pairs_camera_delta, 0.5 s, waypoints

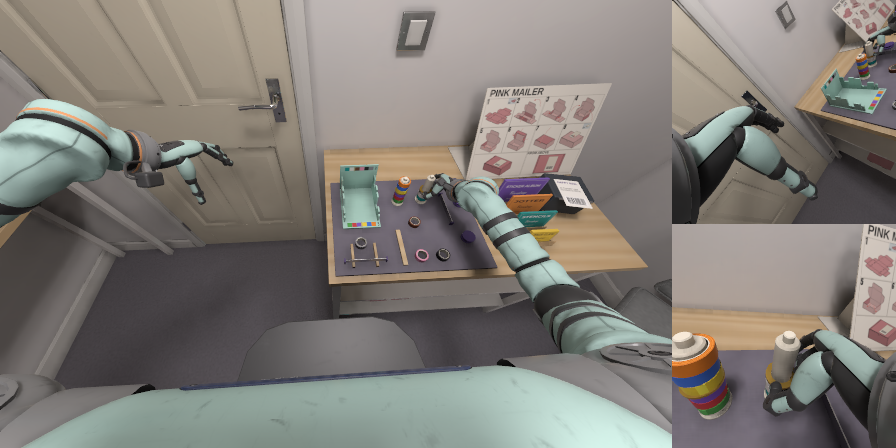R 297 -116 749, -52 21 83, 45 -75 48, 21, tips 13 15 91, 14 62 92, 5 37 55. L -245 -89 452, 19 49 85, -30 85 -43, 81, tips 13 10 103, 18 -89 104, 3 -90 105. Base. Camera 1433, 0 -53 -84

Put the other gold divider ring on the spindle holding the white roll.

R: position x=+0 y=+5 z=+6 rotation rx=+0.0 ry=+0.1 rz=+0.0 grip=-15 thumb thumb_x=+1 thumb_y=+4 thumb_z=-1 index index_x=+0 index_y=-6 index_z=-2 middle middle_x=+0 middle_y=+1 middle_z=-1 | L: position x=+0 y=+0 z=+0 | base forward=+0 left=+0 turn_left=+0.0
